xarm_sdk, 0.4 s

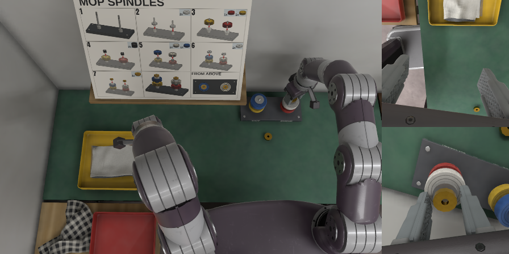R 537 -222 120, 0 0 -100, -41 91 0, 39. L 307 266 309, -1 0 -100, 96 -27 -1, 93. Base. Camera 55 184 1287, 32 -2 -95, -8 -100 -1
right.set_servo_cartesian([537.4, -222.2, 120.4, -179.8, -0.1, -155.6])
right.set_gripper_position(356)
left.set_servo_cartesian([306.8, 265.7, 309.5, -179.7, 0.2, 74.6])
left.set_gripper_position(838)
base.move(0.0, 0.0, 0.0)

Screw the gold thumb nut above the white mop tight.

right.set_servo_cartesian([537.4, -222.8, 120.2, -180.1, -0.4, -108.5])
left.set_servo_cartesian([306.9, 265.7, 309.4, -179.7, 0.2, 74.6])
base.move(0.0, -0.1, 0.0)
